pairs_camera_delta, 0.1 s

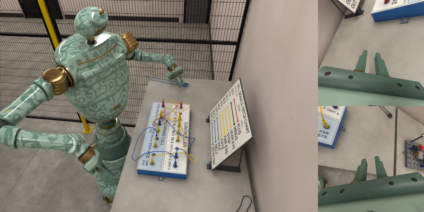R -202 295 934, 67 70 25, 17 19 -97, 22. L 158 -152 1588, 44 89 -13, -79 45 41, 22. Base. Camera 1024, -2 -74 -67

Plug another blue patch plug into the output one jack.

R: position x=+0 y=+0 z=+0 | L: position x=+9 y=-12 z=+17 rotation rx=-3.9 ry=-14.4 rz=-4.8 | base forward=+0 left=+0 turn_left=+0.0
